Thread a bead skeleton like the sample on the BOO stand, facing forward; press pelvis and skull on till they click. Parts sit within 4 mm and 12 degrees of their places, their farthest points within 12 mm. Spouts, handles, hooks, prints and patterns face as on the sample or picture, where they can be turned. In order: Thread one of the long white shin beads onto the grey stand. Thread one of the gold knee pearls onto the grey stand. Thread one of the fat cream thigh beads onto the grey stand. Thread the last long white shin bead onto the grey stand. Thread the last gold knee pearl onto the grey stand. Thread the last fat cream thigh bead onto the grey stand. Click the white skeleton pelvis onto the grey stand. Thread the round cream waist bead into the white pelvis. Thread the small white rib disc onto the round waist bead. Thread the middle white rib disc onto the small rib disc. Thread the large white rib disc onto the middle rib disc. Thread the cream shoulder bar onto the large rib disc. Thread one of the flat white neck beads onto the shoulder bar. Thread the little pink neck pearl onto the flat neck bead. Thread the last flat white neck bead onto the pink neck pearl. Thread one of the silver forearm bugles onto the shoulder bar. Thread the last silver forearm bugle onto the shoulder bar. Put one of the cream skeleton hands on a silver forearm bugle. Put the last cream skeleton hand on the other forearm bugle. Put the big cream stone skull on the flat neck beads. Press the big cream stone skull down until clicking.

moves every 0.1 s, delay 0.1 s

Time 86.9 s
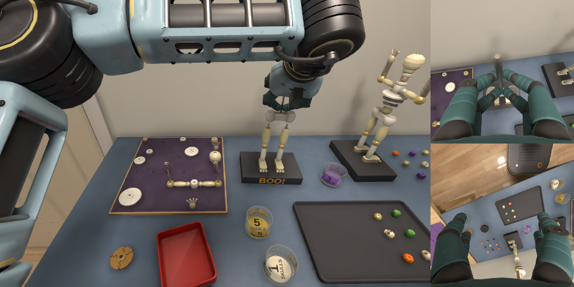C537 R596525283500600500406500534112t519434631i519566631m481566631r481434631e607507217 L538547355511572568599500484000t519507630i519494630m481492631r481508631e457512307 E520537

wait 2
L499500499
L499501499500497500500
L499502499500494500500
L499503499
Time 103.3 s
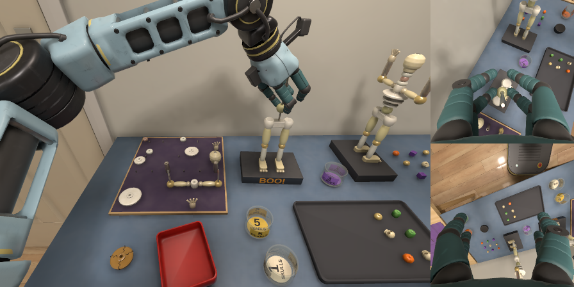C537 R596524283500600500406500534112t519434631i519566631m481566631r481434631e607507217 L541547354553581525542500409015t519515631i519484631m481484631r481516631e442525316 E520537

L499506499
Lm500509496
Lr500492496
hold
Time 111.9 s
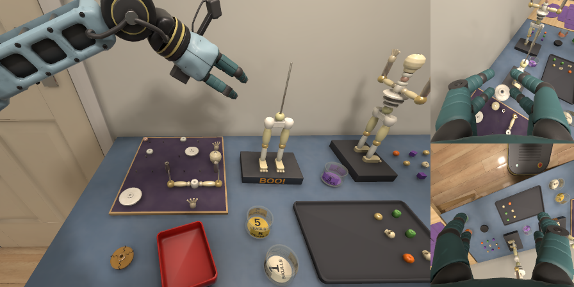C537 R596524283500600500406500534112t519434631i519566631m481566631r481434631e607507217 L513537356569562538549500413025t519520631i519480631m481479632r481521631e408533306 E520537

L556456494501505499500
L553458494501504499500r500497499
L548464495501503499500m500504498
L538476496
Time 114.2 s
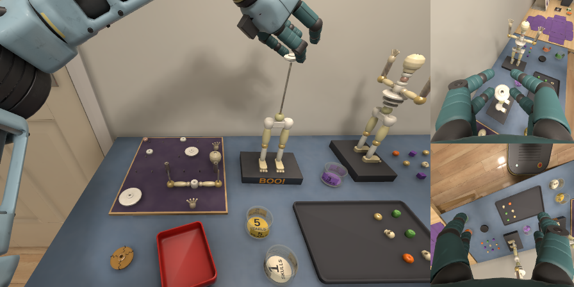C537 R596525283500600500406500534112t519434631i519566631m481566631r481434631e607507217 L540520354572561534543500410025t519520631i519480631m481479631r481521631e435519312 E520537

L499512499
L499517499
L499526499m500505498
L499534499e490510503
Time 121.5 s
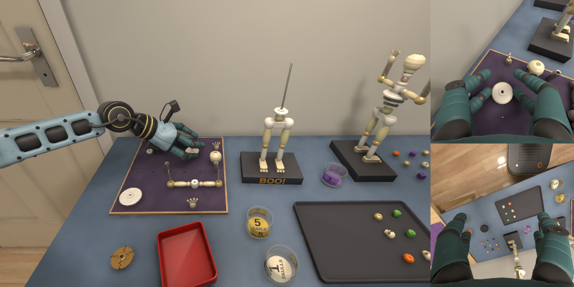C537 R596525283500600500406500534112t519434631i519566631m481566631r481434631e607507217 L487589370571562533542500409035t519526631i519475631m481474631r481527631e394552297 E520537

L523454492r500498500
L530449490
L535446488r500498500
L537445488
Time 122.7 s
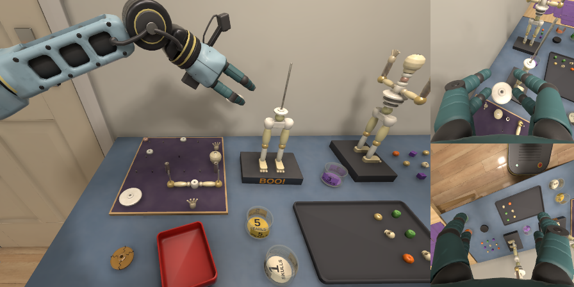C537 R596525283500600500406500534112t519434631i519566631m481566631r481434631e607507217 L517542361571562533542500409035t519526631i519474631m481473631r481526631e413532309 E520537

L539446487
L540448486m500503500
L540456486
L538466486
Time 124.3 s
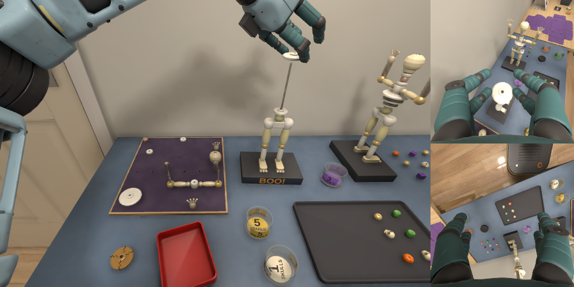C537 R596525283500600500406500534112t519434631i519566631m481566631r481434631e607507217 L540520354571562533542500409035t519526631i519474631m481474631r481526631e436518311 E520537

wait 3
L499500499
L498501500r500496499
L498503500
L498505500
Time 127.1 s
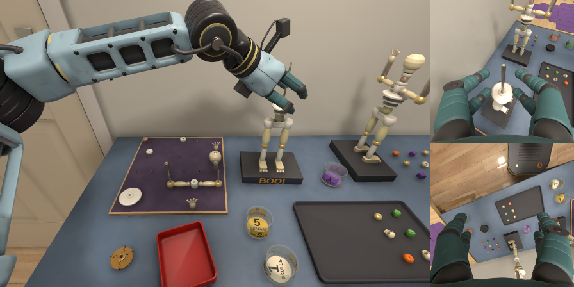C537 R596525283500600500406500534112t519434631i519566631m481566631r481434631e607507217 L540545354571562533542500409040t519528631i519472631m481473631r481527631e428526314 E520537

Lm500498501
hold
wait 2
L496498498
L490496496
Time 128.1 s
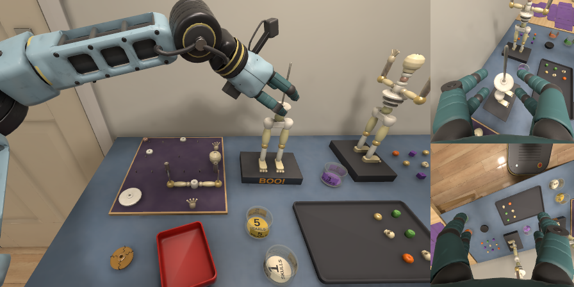C537 R596525283500600500406500534112t519434631i519566631m481566631r481434631e607507217 L533546352572561532541500409047t519532631i519469631m481469631r481531631e423527312 E520537

L443525483500510500500
L442527482499511501500r500502500
L441527482499512501500
L441527481499513501500i500499500
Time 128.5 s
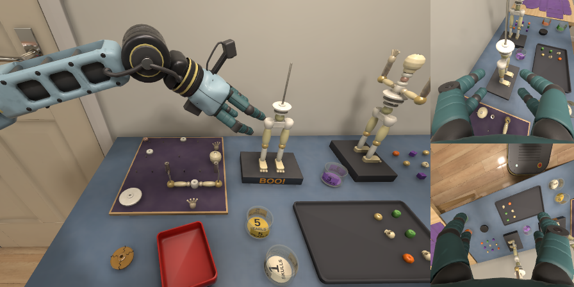C537 R596525283500600500406500534112t519434631i519566631m481566631r481434631e607507217 L515553347575561525532500405056t519536631i519464631m481464631r481536631e407535306 E520537

L441527481500513500500
L441527481500514500500
L441527482500514501500
L441527481499514501500
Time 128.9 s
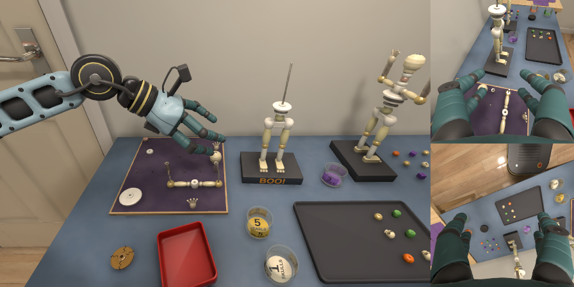C537 R596525283500600500406500534112t519434631i519566631m481566631r481434631e607507217 L497562341578561515518501402056t519536631i519464631m481464631r481536631e393547295 E520537

L441527482499514501500
L442526481499513501500
L442526481499512500500
L441526481500511500500e488520460
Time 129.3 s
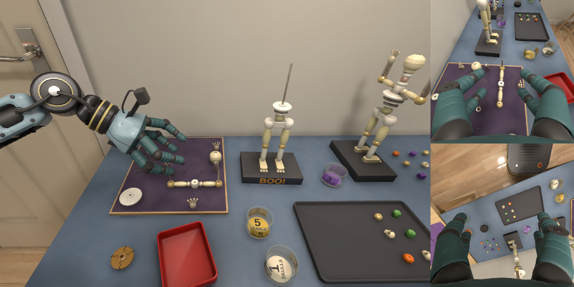C537 R596525283500600500406500534112t519434631i519566631m481566631r481434631e607507217 L478570336579561504504500400056t519536631i519464631m481464631r481536631e385554281 E520537

L444527482500510500500
L448526484500508501500
L458524487499506501500
L470522490
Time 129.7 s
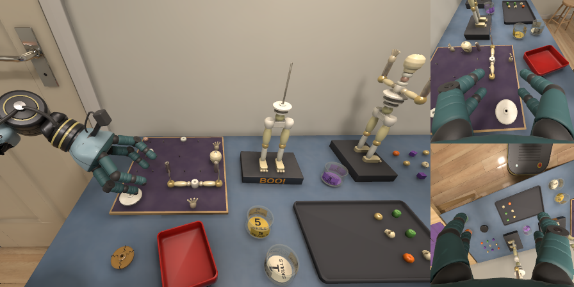C537 R596524283500600500406500534112t519434631i519566631m481566631r481434631e607507217 L461579330579561496495501400056t519536631i519464631m481464631r481536631e381560269 E520537

L482517493
L491511496
hold
hold
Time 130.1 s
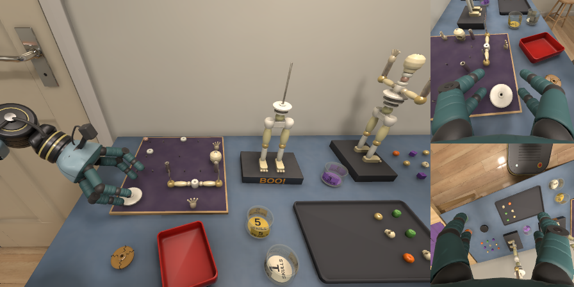C537 R596524283500600500406500534112t519434631i519566631m481566631r481434631e607507217 L455584328579561494492500400056t519536631i519464631m481464631r481536631e380562263 E520537

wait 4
L501499499
hold
hold
L501508500501500500500
L502515501501501500500
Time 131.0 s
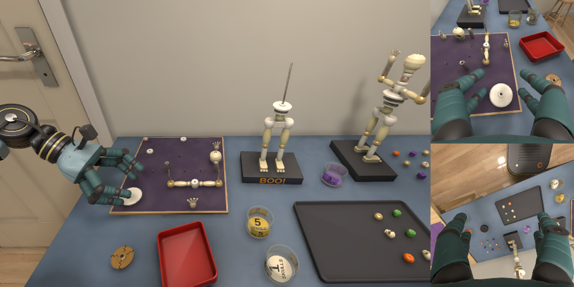C537 R596524283500600500406500534112t519434631i519566631m481566631r481434631e607507217 L455584328578562494492500400056t519536631i519464631m481464631r481536631e380562263 E520537

L502519501
L501516500
L500511499
hold
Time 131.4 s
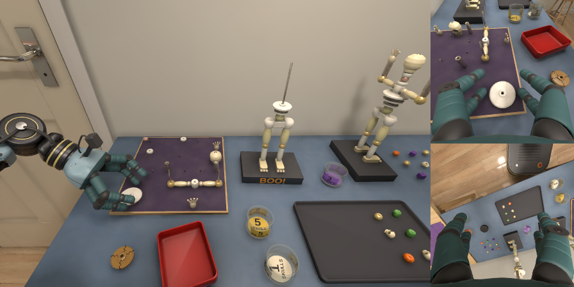C537 R596524283500600500406500534112t519434631i519566631m481566631r481434631e607507217 L455589329578562493491500400056t519536631i519464631m481464631r481536631e380562263 E520537

hold
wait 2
Lt500495500i500505500m500505500r500495500
L499500500500499500500
Lt500495500i500505500
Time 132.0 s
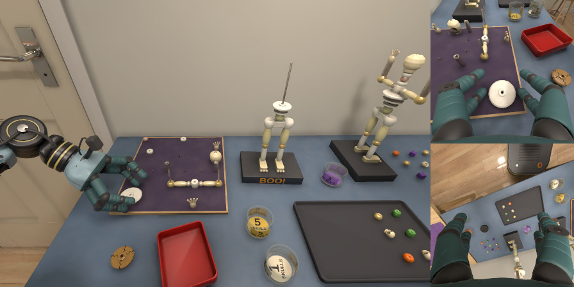C537 R596524283500600500406500534112t519434631i519566631m481566631r481434631e607507217 L455590329578562493491500400055t519535631i519464631m481464631r481536631e380562263 E520537

Lt500499500i500502500m500503500r500498500
L500500499t500495499i500507499m500508499r500492499
Li500507499m500508499
L500500499t500495499i500507499m500508499r500492499
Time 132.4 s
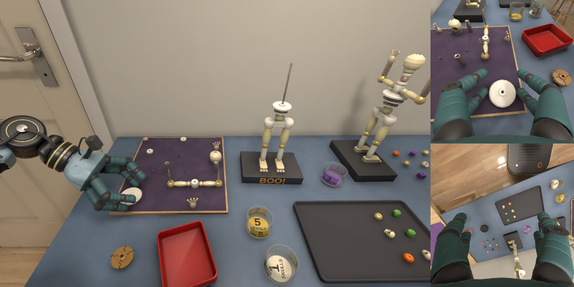C537 R596524283500600500406500534112t519434631i519566631m481566631r481434631e607507217 L455590329578562494492500400045t519531631i519469631m481466631r481534631e380562263 E520537

L500499499t500503500i500497500m500501500r500499500
L500493499t500504501m500501500r500498501
L502486500
L510475502m500502500
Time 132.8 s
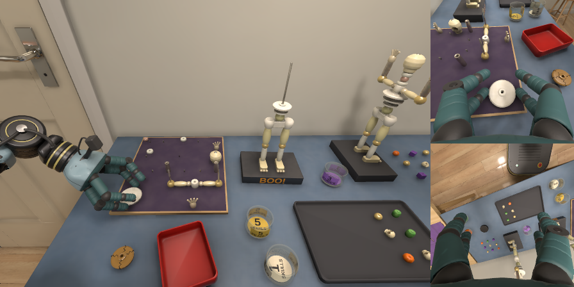C537 R596524283500600500406500534112t519434631i519566631m481566631r481434631e607507217 L455590329578562494492500400042t519530631i519472631m481468631r481532631e380562263 E520537

L521466505
L535459509500499500500r500497499
L546455512500497499500m500503500
L552454514500496499500
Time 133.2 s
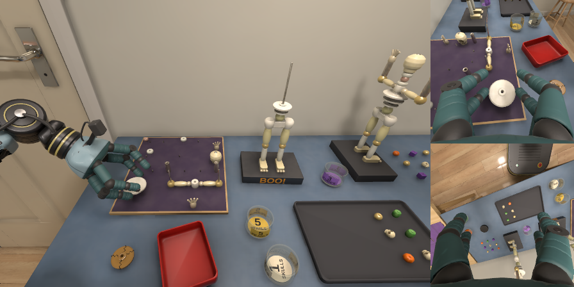C537 R596524283500600500406500534112t519434631i519566631m481566631r481434631e607506217 L459583330578562494492500400045t519531631i519470631m481468631r481532632e381560268 E520537

L555453514500495499500
L555453514500495499500
L556453514500494499500
L555453515501494499500m500504500e526471543
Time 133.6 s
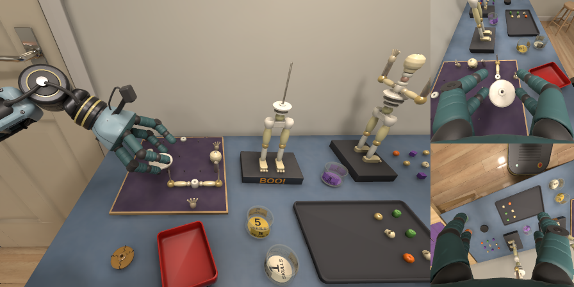C537 R596524283500600500406500534112t519434631i519566631m481566631r481434631e607506217 L477566335578562497497499400045t519531631i519470631m481468631r481532631e385554282 E520537

L556453515501493499500m500504499r500496499
L555453515501493499500
L555454515501493499500
L555453515501493499500
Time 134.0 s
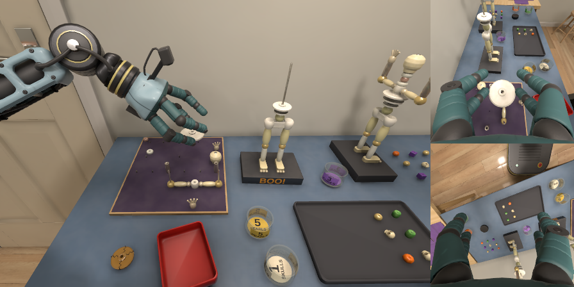C537 R596525283500600500406500534112t519434631i519566631m481566631r481434631e607507217 L494552340578562502503500400045t519531631i519470631m481469631r481531631e394544296 E520537

L556453515501493499500
L556453515501493499500e549462525
L556453515501493499500m500504500r500496500
L555453515501494499500
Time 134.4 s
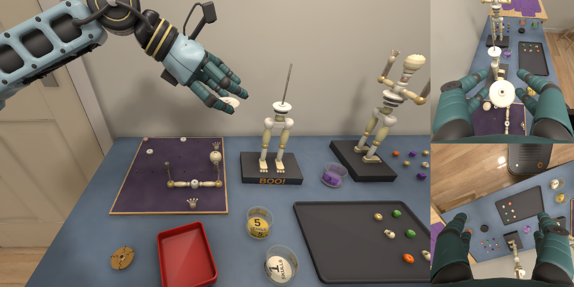C537 R596525283500600500406500534112t519434631i519566631m481566631r481434631e607507217 L512538345578562508510500400045t519531631i519470631m481469631r481531631e408533306 E520537

L554454515501494499500m500505500
L552458514r500495500
L547465513501496499500m500505499
L537480511
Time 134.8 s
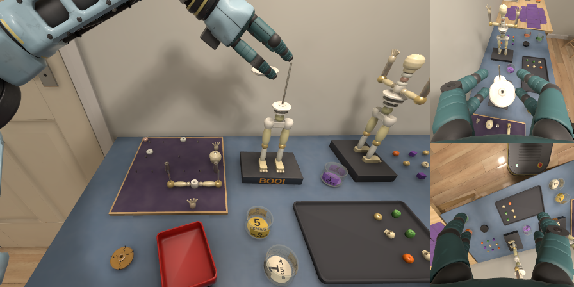C537 R596525283500600500406500534112t519434631i519566631m481566631r481434631e607507217 L529523350577562512515500401045t519531631i519470631m481469631r481532631e426522311 E520537

L525494508r500495499
L514501505
Lr500494499
hold
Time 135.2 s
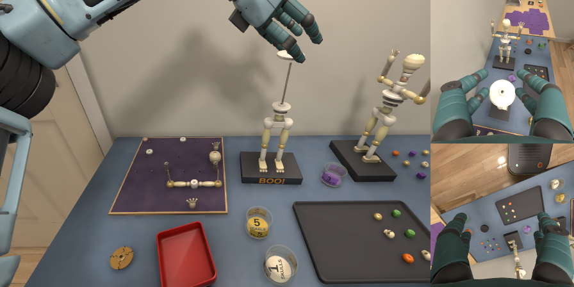C537 R596525283500600500406500534112t519434631i519566631m481566631r481434631e607507217 L539519353577562514517500402045t519531631i519470631m481469631r481531632e437519312 E520537

hold
L499500499r500494499
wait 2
L498501499
L498503499
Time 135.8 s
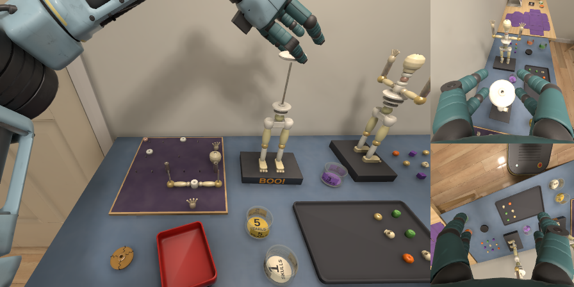C537 R596525283500600500406500534112t519434631i519566631m481566631r481434631e607507217 L540519353578561514518500402045t519531631i519470631m481469631r481531631e437519312 E520537

L498506499m500505499r500494498
L499507499
L499508498
L499510498r500494499
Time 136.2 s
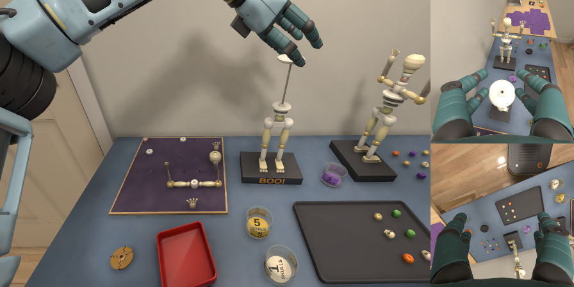C537 R596525283500600500406500534112t519434631i519566631m481566631r481434631e607507217 L540521353578561514518500402045t519531631i519470631m481469631r481531631e436520312 E520537

L499515499m500506499e495503501
L499524499
L499533500
L499539499
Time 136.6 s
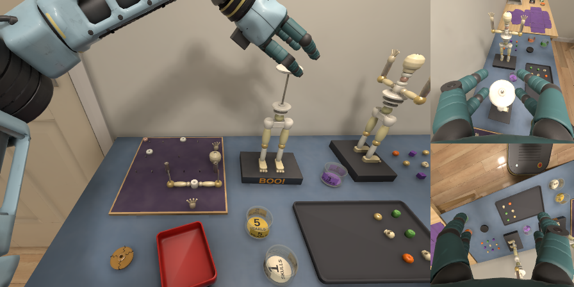C537 R596525283500600500406500534112t519434631i519566631m481566631r481434631e607507217 L540527353578561514518501402045t519531631i519470631m481469631r481531631e434521313 E520537

L499540499
L499535499r500493500
L498528499
L499518499
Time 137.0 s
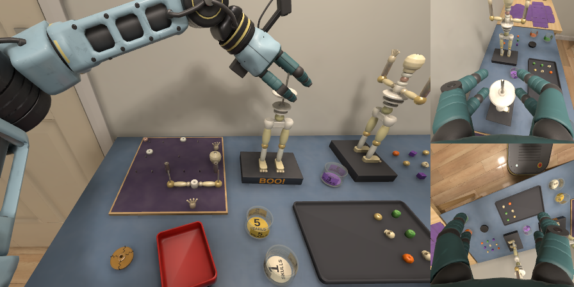C537 R596525283500600500406500534112t519434631i519566631m481566631r481434631e607507217 L540539353578561514518501402045t519531631i519470631m481469631r481531631e430526314 E520537

L499510499
hold
L499501499
Lm500506500
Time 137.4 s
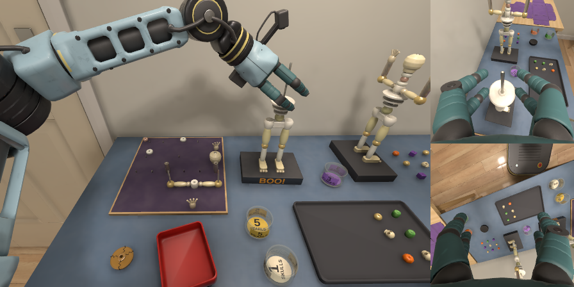C537 R596525283500600500406500534112t519434631i519566631m481566631r481434631e607507217 L540543353578561514518500402045t519531631i519470631m481469631r481531631e429527315 E520537

hold
hold
hold
L499499499499500500500t500506500i500494500m500500499r500500499
Lm500499499r500501499
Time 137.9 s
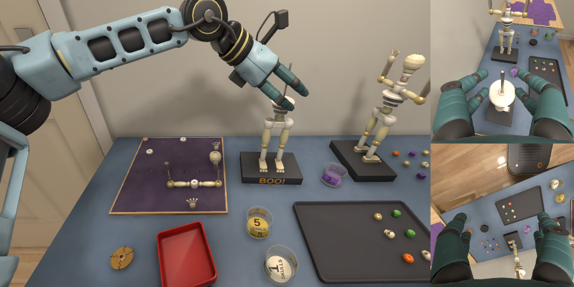C537 R596525283500600500406500534112t519434631i519566631m481566631r481434631e607507217 L540543353578561514518500402045t519531631i519470631m481469631r481531631e429527315 E520537

Lm500498499r500502499
L499498499m500498500r500502500
L499490499m500497500r500503500
L496484499m500497500r500504500
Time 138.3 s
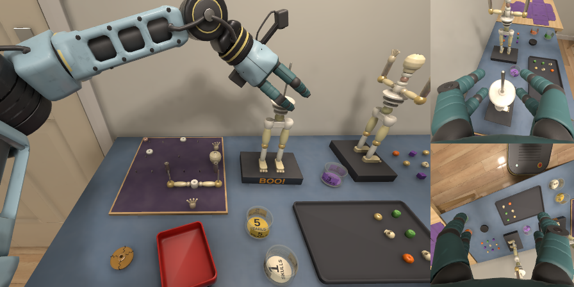C537 R596525283500600500406500534112t519434631i519566631m481566631r481434631e607507217 L540543353578562514518499402056t519537631i519464631m481467631r481533631e429527315 E520537

L482492496m500497500
L466508493t500494500i500506500m500506500r500494500e468507491
L455528490500500499500t500488500i500512501m500512501r500488501e454517488
L451542489500500498500t500488499i500512500m500512500r500488500e448525485
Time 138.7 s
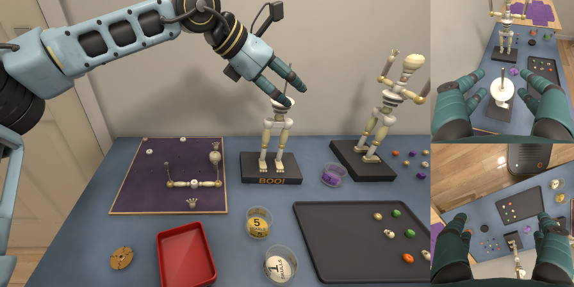C537 R596525283500600500406500534112t519434631i519566631m481566631r481434631e607507217 L537540353578562514518500402057t519537631i519464631m481465631r481536631e426528314 E520537

L451551487500500497500t500495500i500505500m500504500r500496500
L451554485501500496500t500495499i500507498m500507498r500493498
L450554482501500495500t500496500i500504500m500504500r500496500
L448552480501501495500t500498499i500504499m500505499r500496499
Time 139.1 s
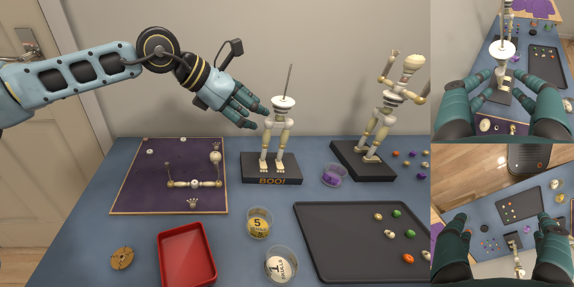C537 R596525283500600500406500534112t519434631i519566631m481566631r481434631e607507217 L520555349580559515519500402034t519525631i519475631m481475631r481525631e409537308 E520537

L447549478501501495500t500498501i500502501m500501501r500499501
L447547478500501496500t500498500i500503500m500503500r500497500
L450544478500500497500t500499501i500500501m500500501r500500501
L456539480500500498500
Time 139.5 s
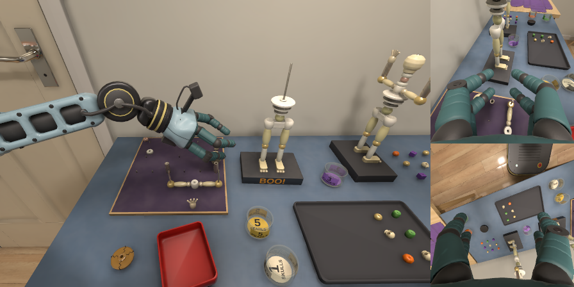C537 R596525283500600500406500534112t519434631i519566631m481566631r481434631e607507217 L506569344583554515518500402027t519522631i519479631m481479631r481521631e393549295 E520537

L466533484
L477527489m500499500
L487518493
hold
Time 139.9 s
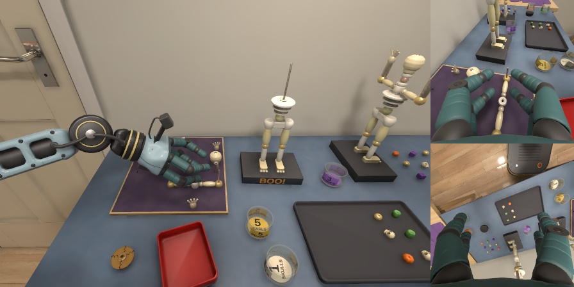C537 R596525283500600500406500534112t519434631i519566631m481566631r481434631e608507217 L493581339584552516519500402027t519522631i519479631m481479631r481521631e385555283 E520537

L498503498
hold
hold
L500507500500501499500
L501514501
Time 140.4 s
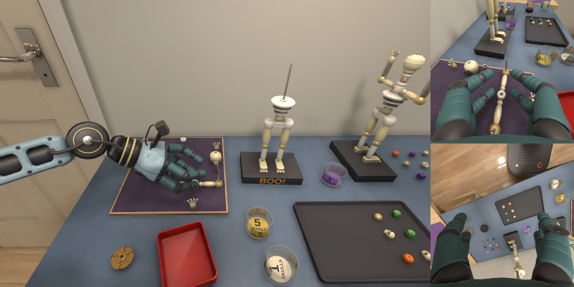C537 R596525283500600500406500534112t519434631i519566631m481566631r481434631e607507217 L490584338584552515518500402027t519522631i519479631m481479631r481521631e384556281 E520537

L501518501
L500516501
L500510500501500500500
hold
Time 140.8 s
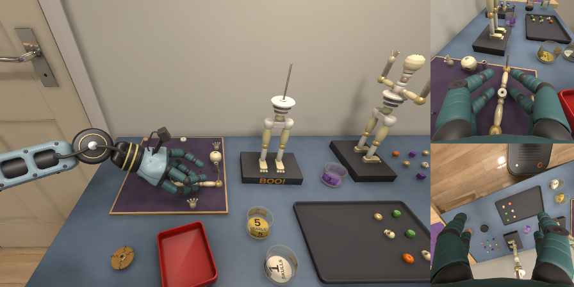C537 R596525283500600500406500534112t519434631i519566631m481566631r481434631e607507217 L491588338585551515517499402027t519522631i519479631m481479631r481521631e385556282 E520537

hold
Lt500494500i500505500m500505500r500494500
hold
Lt500494500i500506500m500505500r500494500
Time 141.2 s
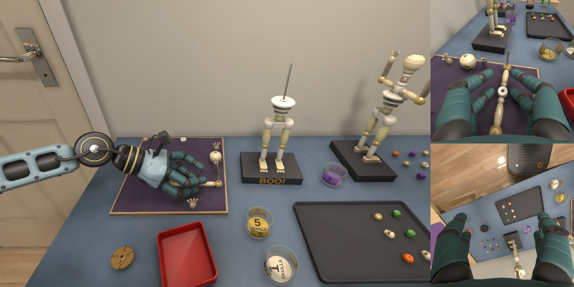C537 R596525283500600500406500534112t519434631i519566631m481566631r481434631e607507217 L491590338585551515517500402025t519520632i519479631m481479631r481520631e385556282 E520537

Lt500497499i500504499m500504499r500496499
Lt500495498i500507497m500507497r500493497
L500500499t500500499i500501500m500502500r500498500
Lt500501501m500502500r500499500
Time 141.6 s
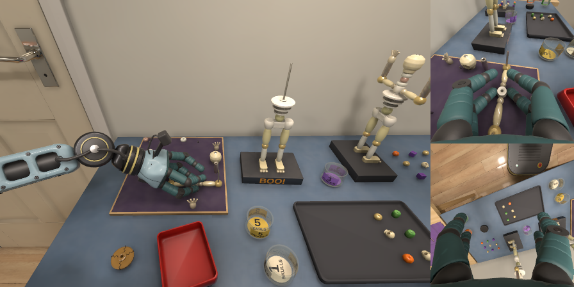C537 R596525283500600500406500534112t519434631i519566631m481566631r481434631e607507217 L491590338585551515517500402012t519514631i519486630m481484631r481515631e385556282 E520537

Lt500502501
Lm500503500
Lr500498500
L500498499m500504499r500498499
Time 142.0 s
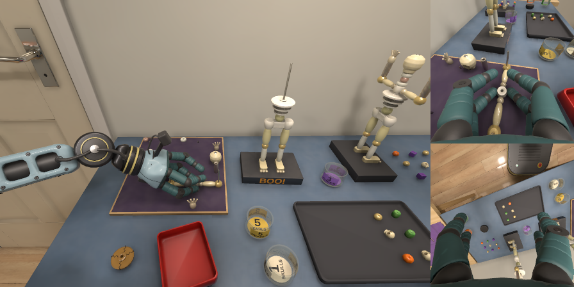C537 R596525283500600500406500534112t519434631i519566631m481566631r481434631e607507217 L491590338585551515517500402013t519515631i519485631m481484631r481516631e385556282 E520537

L500493499m500504499r500497499
L501485499
L508473496m500504499
L518463493
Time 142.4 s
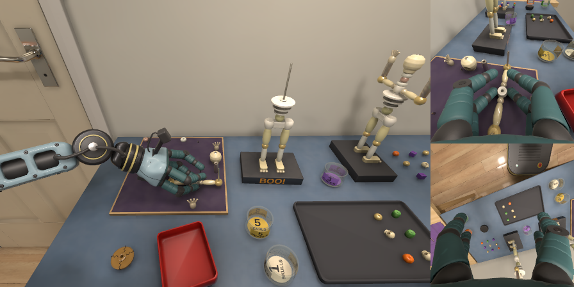C537 R596525283500600500406500534112t519434631i519566631m481566631r481434631e607507217 L491588338585551515517500402013t519515631i519485631m481484632r481516631e385556282 E520537

L529454489m500504499r500496499
L538448488
L543444489500501500500e521478534
L545443492m500505498e526472537
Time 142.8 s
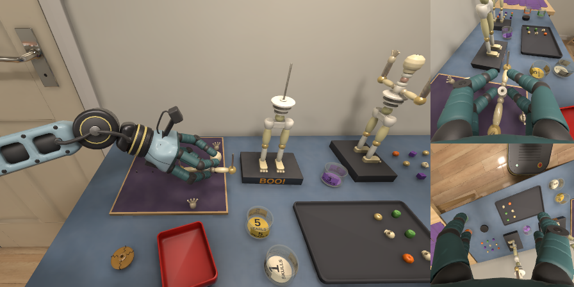C537 R596525283500600500406500534112t519434631i519566631m481566631r481434631e607507217 L500574335584552515517500401013t519515631i519485631m481484632r481516631e387554287 E520537

L544442496r500495498e530467536
L543441500500501499500e534465534
L542440505500502499500
L541440509
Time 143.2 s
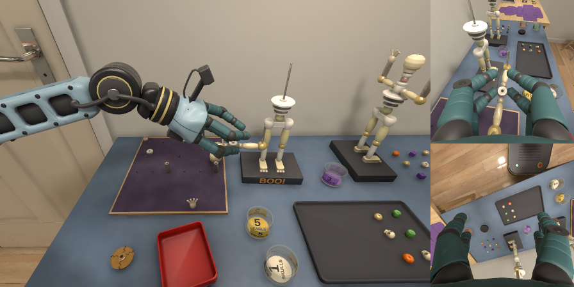C537 R596525283500600500406500534112t519434631i519566631m481566631r481434631e607507217 L512558334584552514516500401013t519515631i519485631m481485631r481516631e396544298 E520537

L540440515m500505498r500495498
L539440519501501499500r500494498
L536440524501501499500e548469519
L534442527501501499500
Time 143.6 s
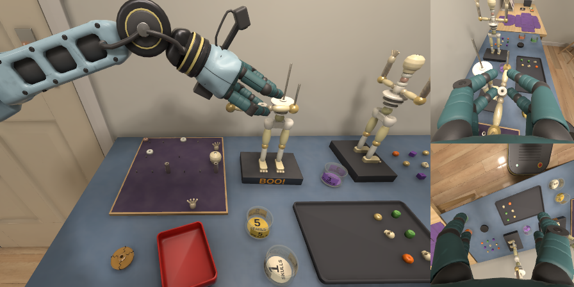C537 R596525283500600500406500534112t519434631i519566631m481566631r481434631e607507217 L527537339585552512514499401013t519515631i519485631m481485631r481516631e410533307 E520537

L530448529m500506498
L526456529
L520472526501500499500
L514488521r500493498
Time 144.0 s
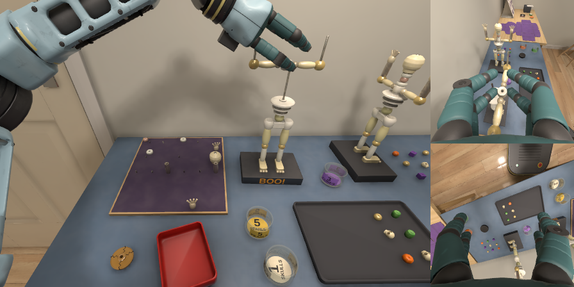C537 R596525283500600500406500534112t519434631i519566631m481566631r481434631e607507217 L536521348585552511513500401013t519515631i519485631m481485631r481516631e425525312 E520537

L507498513
hold
L500500502
hold
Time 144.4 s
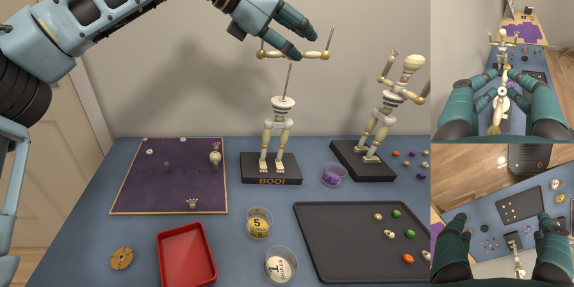C537 R596525283500600500406500534112t519434631i519566631m481566631r481434631e607507217 L539519353585552511513500401013t519515631i519485631m481485631r481515631e432524314 E520537

Lm500507498
Lr500493498
hold
hold
L498499499r500492498
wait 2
Lm500508498
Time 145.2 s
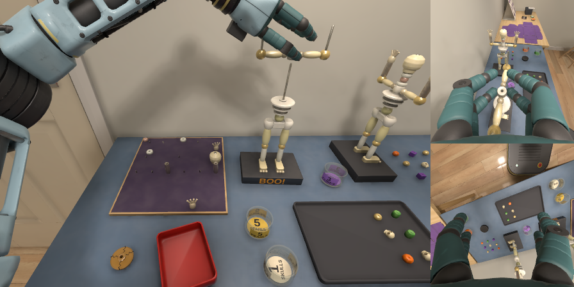C537 R596525283500600500406500534112t519434631i519566631m481566631r481434631e607507217 L539519353585551511513500401013t519515631i519485631m481484631r481515631e432524314 E520537

hold
Lm500508497
hold
L499500499
